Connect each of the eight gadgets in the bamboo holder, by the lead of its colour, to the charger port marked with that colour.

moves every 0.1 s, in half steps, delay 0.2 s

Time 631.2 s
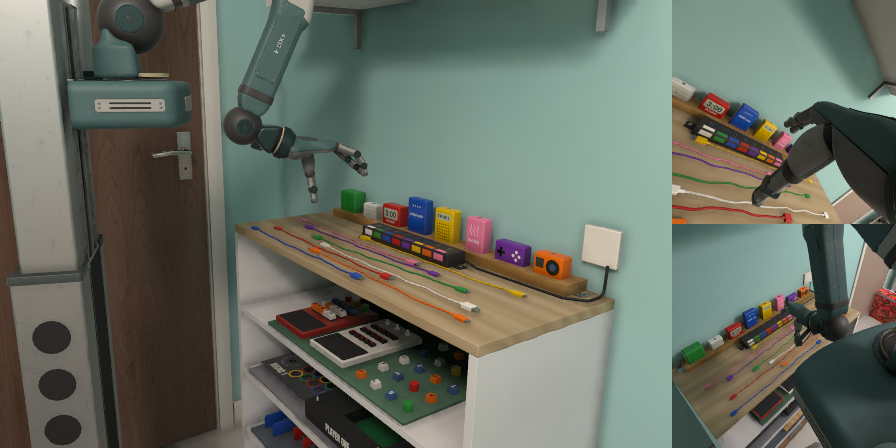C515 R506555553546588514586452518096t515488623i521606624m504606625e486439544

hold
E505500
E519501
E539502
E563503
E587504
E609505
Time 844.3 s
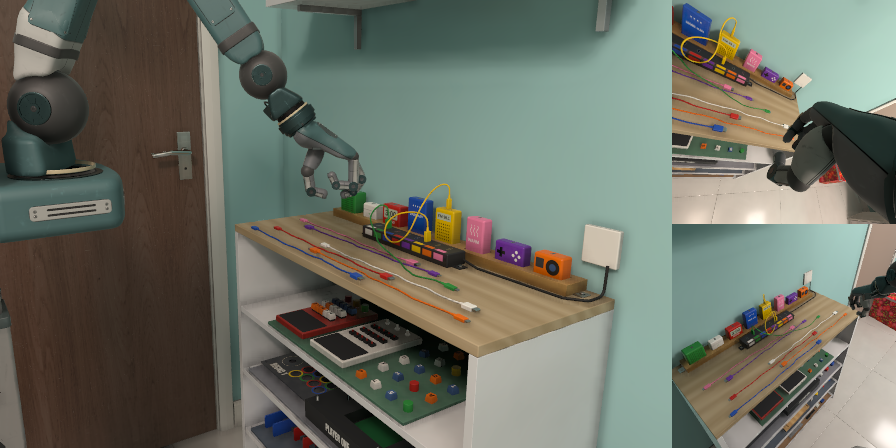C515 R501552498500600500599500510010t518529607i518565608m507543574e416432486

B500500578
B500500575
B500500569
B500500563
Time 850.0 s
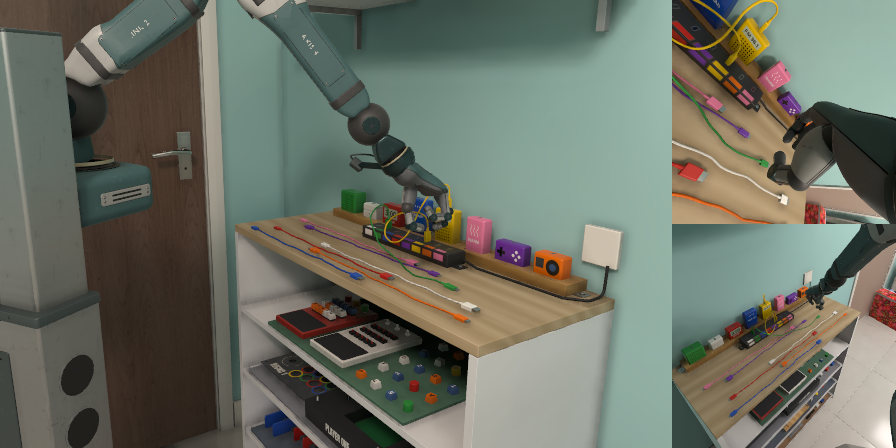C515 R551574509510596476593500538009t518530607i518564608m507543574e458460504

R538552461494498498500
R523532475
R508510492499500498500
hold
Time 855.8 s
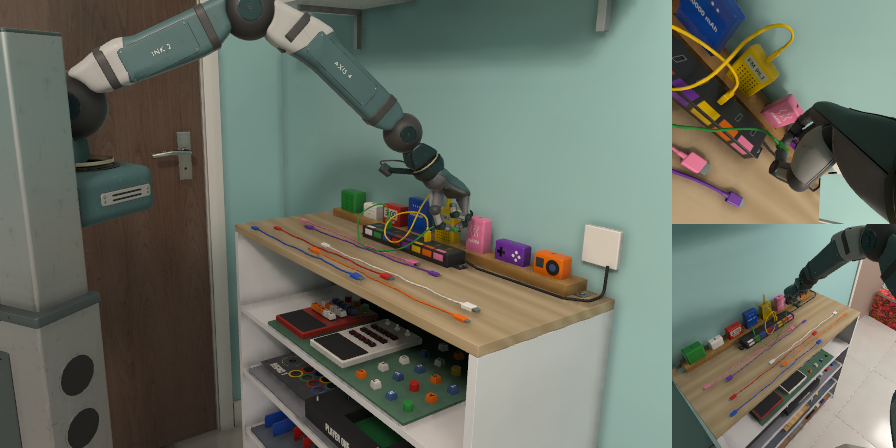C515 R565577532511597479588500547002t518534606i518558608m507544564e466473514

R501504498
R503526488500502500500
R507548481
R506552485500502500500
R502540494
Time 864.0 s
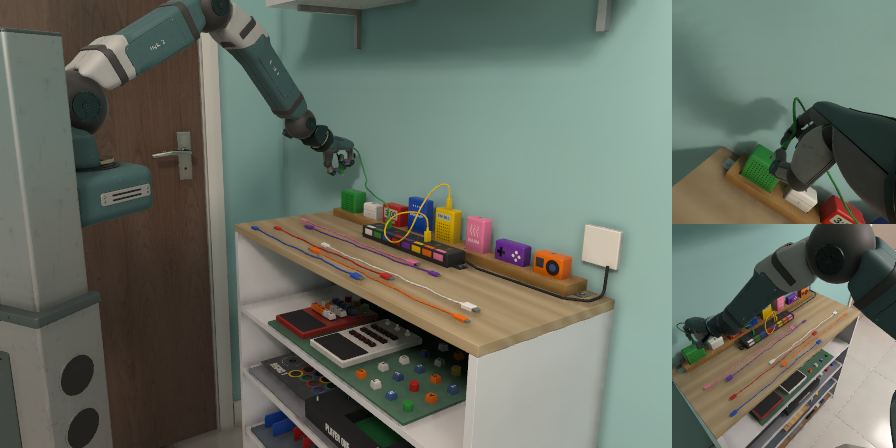C515 R514564643514590540578465551002t519534607i519557608m507545563e442470555

R510502503t501511495i502490494
Rt500507497i501493496
hold
hold
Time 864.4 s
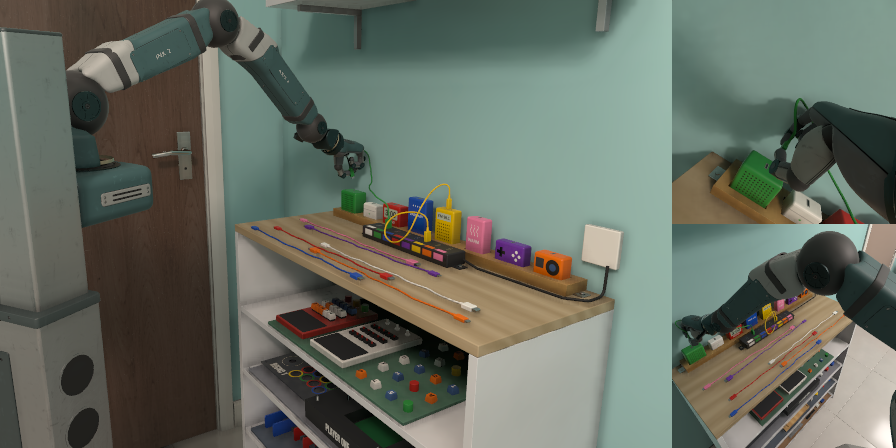C515 R519565645515590540578464551002t519534607i520557608m507545563e443474556

hold
R500502500
R502512501502502501500t501509495i502491495
R504522499t501510495
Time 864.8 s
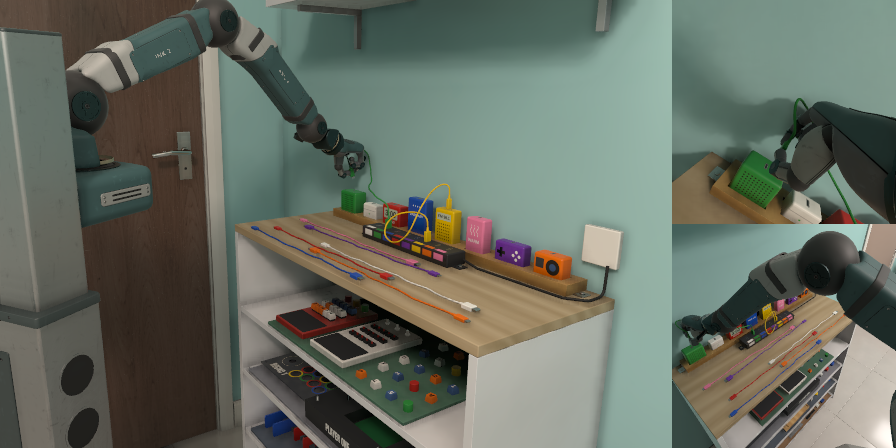C515 R519565645515590540578464551002t518534607i519557608m507545563e444474556

R506528500504502501500i502490494
R506526502504502499500
R506524502504502501500
R506520502
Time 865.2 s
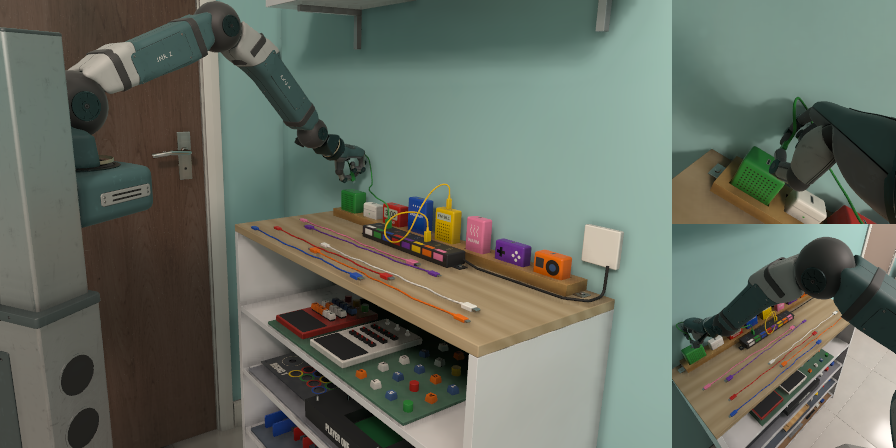C515 R520570645515589542579464549002t518534607i520557608m507545563e445478557

R502514499
R501508498
R500504500
R500504500
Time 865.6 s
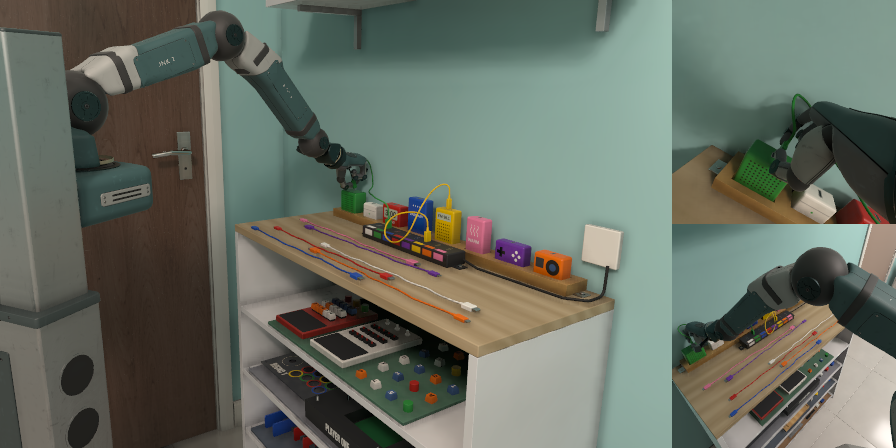C515 R520574645515589543580463548002t518534607i520557608m507545563e446480558

R500504500
R500504500500500500500t502511494i501489493
Rt502513493i501487492
Rt502515492i501486491
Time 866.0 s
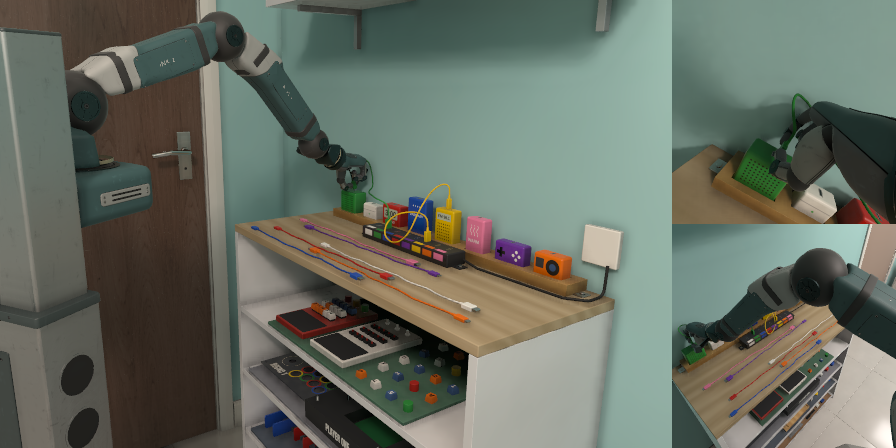C515 R520574645515589543580463548002t518534607i520557608m507545563e446481558

Rt501513493i500487492
Rt502515492i501485491
Rt502517490i502484489
Rt502519489i502482488
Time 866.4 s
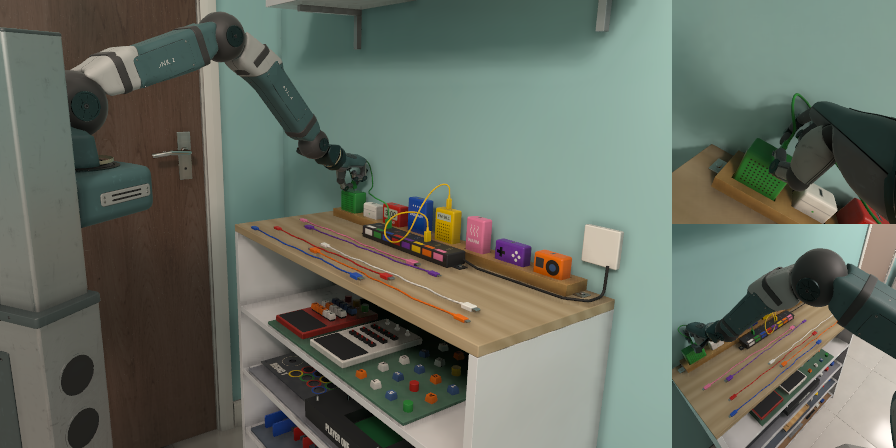C515 R520574645515589543580463548002t519534607i520557608m507545563e446481558

Rt503521487i504481486
R500500500
R500496500t502521487
Rt502520488i504482487
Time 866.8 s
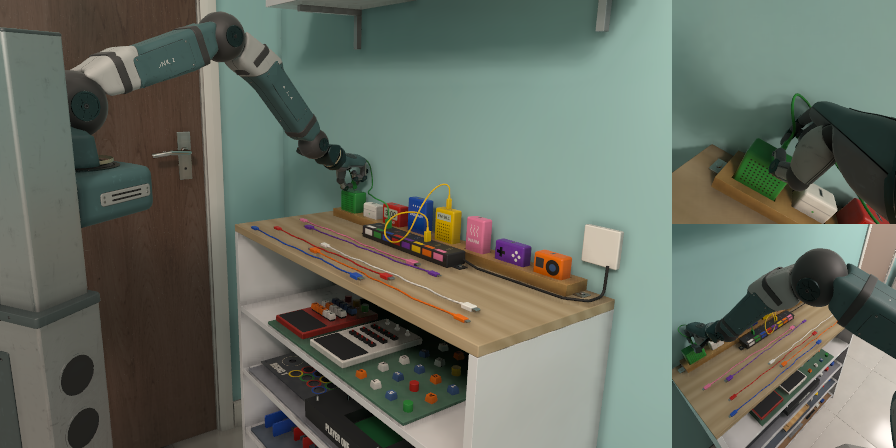C515 R520574645515589543580463548002t519534607i519557608m507545563e446481558

Rt501516491i503485490m500500499
R497498503502500501500t500512494i502489493m500500498
R495498509503500503500t501510495i502490494m500500499
R496500507501500502500
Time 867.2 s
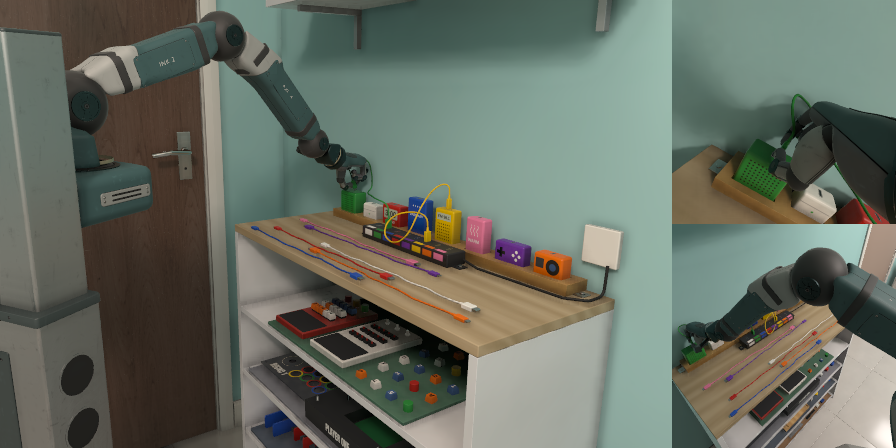C515 R520574645515589543580463548002t519534607i519557608m507545562e446480558

Rt501510495m500500501
hold
hold
hold
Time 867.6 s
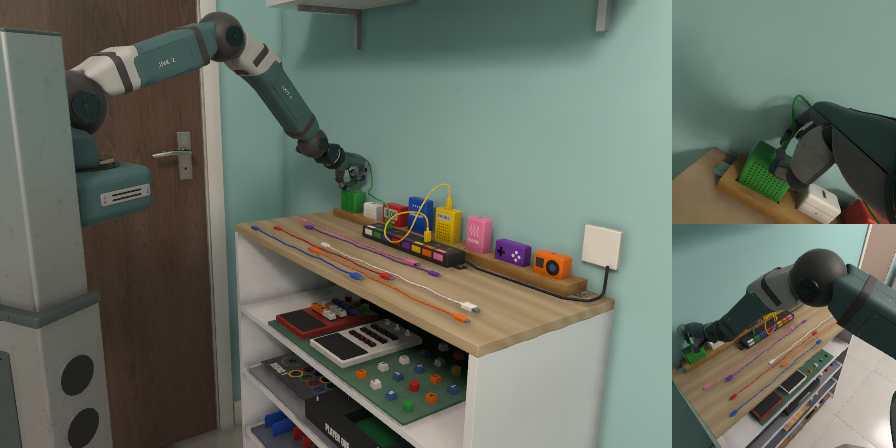C515 R520574647514589544580464547002t519534607i520557608m507545562e446481559

R500498500
R500496500
hold
R500498500498500499500
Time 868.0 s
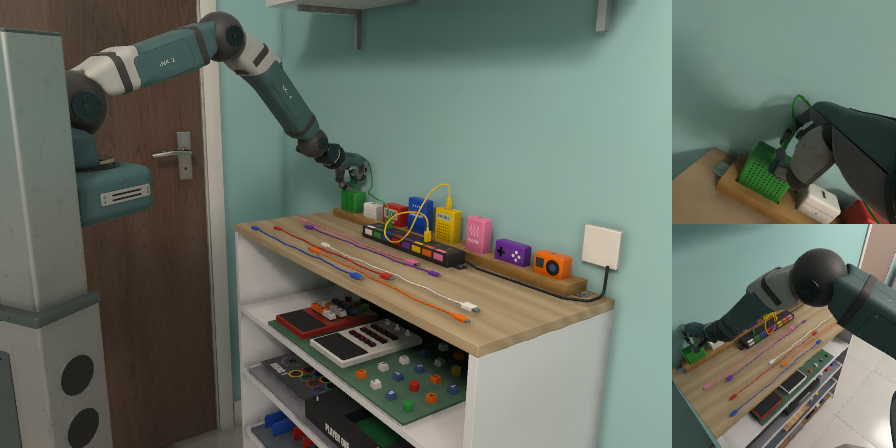C515 R520573647514589544580464547002t519534607i520557608m507545562e446480558

R499500504492492492500
R498500506485486486500
R499502504488490490500
R500504500495496496500
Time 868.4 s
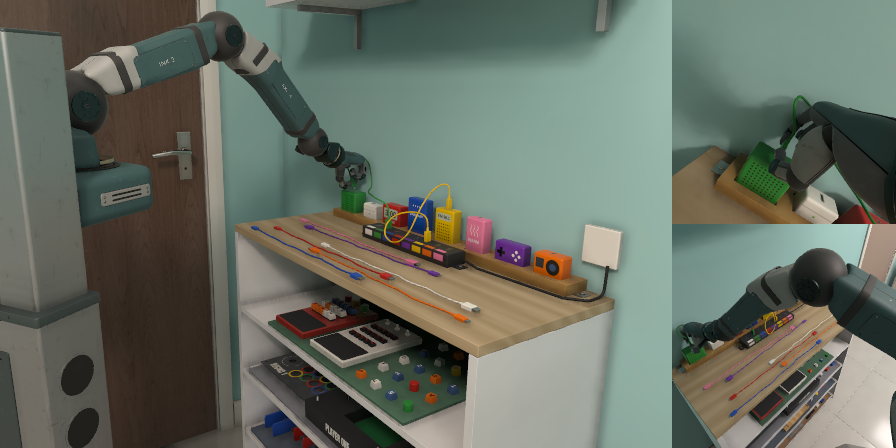C515 R520573647517590540576462553002t519534607i520557608m507545562e445481559

hold
R500506500
R498506499
R498506499
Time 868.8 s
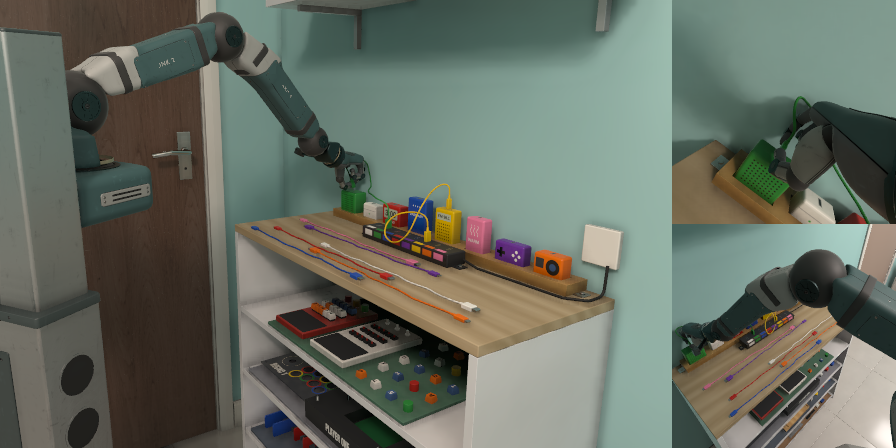C515 R520574647518591538574462555002t519534607i520557608m507545562e445481559

R500504500
hold
hold
Rt501512494i501488493
Rt501514492i501486491
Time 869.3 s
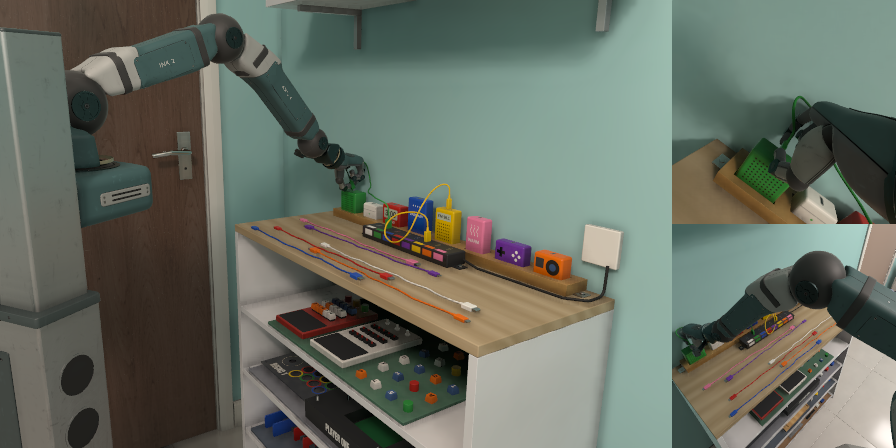C515 R520575647518591538574462555002t519534607i520557608m507545562e446482559

Rt502516491i502485490
Rt502518489i503483488
Rt502520488i503481487
Rt502521487i504481486
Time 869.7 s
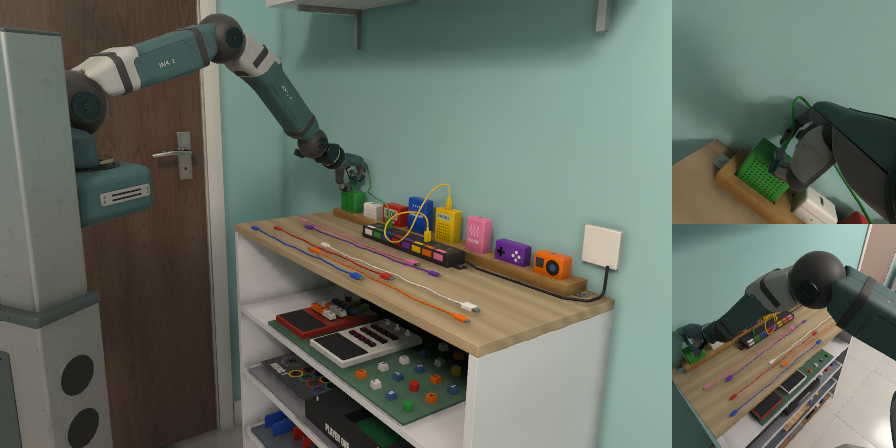C515 R519575647518591538574462555002t519534607i519557608m507545562e446482559

hold
R501502498498502506500
R501502498497504510500
R501502498497504510500t502519489i504482488
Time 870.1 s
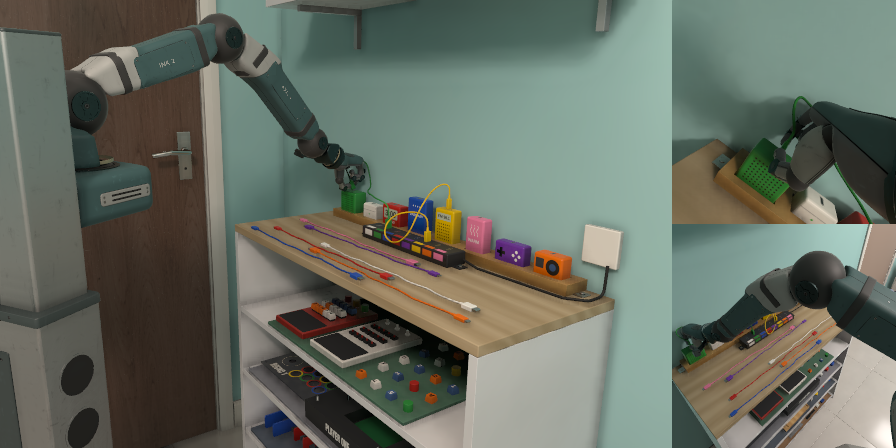C515 R519575647518591538574463555002t519534607i519557608m507545562e446481559

R499502498497504510500t501516491i503485490
R499502496497504512500t502518489i504483489
R499502496495504511500t502520488i504482487
R499504498495504511500t502521487i504481486
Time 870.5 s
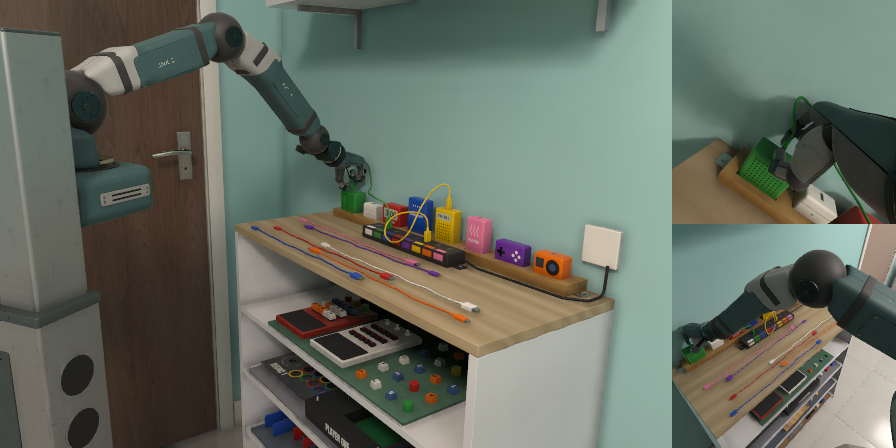C515 R519575647512593536579469554002t519534607i519557608m507545562e445481559

R499504498497504512500
R499504496497504512500
R501504496495504511500
R499506496495504511500
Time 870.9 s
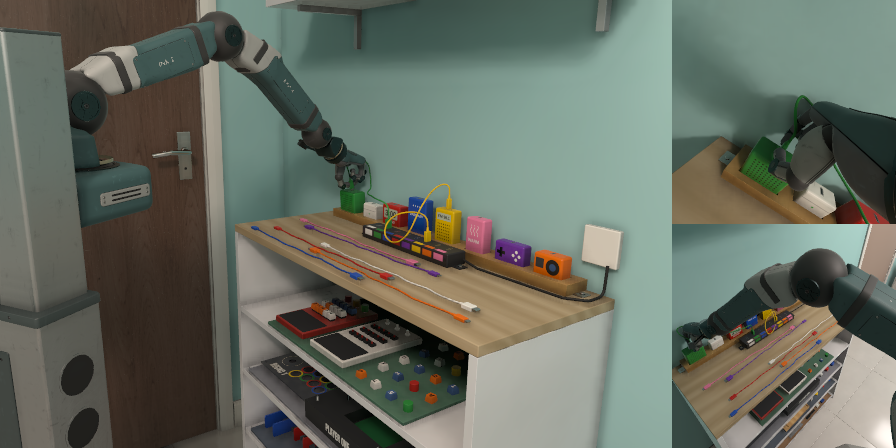C515 R518574646506594533582477552002t520534607i519557608m507545562e445480559

R499504498497506512500
hold
hold
hold
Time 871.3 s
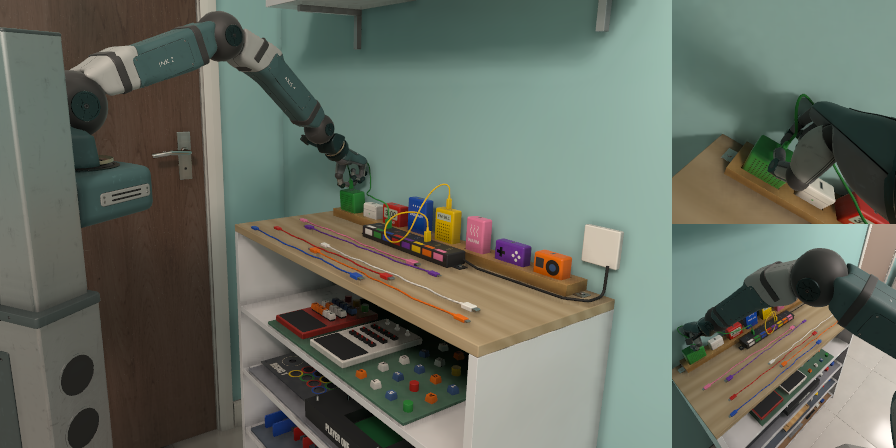C515 R518574645500595531585484550002t520534607i519557608m507545562e446480559

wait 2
R500506500t501524484i505478484
Rt502526482i506477482
Rt502527481i506476481
hold
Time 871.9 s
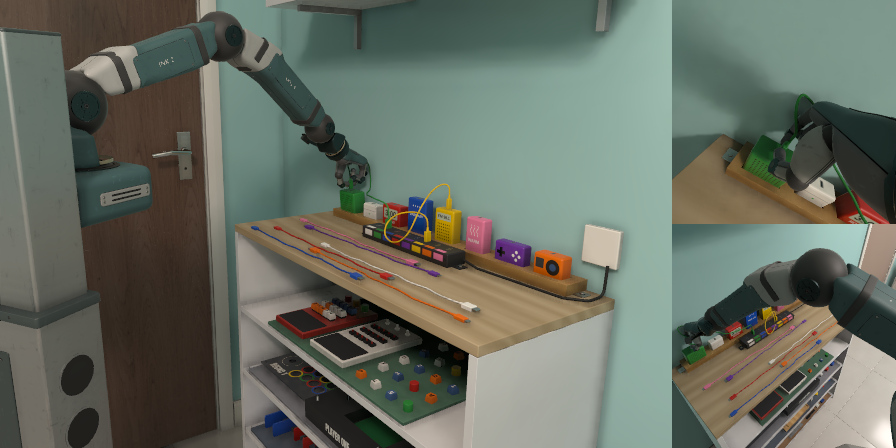C515 R518574645500595531585484550002t520534607i519557608m507545562e446481559

R500508500
R500510500
R498512499
R498514499
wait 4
